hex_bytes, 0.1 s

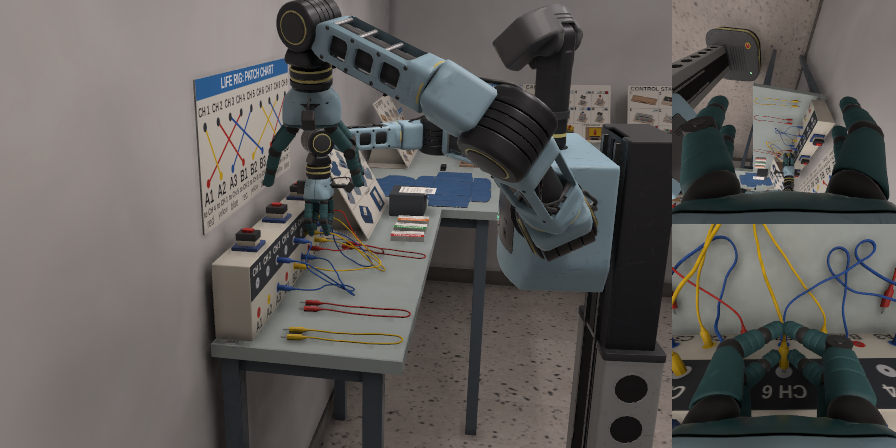R -43 520 1656, 1 100 -1, -21 0 -98, 0, tips 18 -7 129, 19 6 128, -19 11 130, -19 -11 129. L -34 234 1028, 1 98 20, -100 0 4, 112, tips 19 66 131, 19 -66 131, -19 -66 131, -19 66 131. Base. Camera 638, 0 29 96, 100 1 0

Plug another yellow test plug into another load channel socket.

7DB800804800800800FFF800800800800800800800800800800800800800800800800800800000800800800800800800800800800800800800800800800
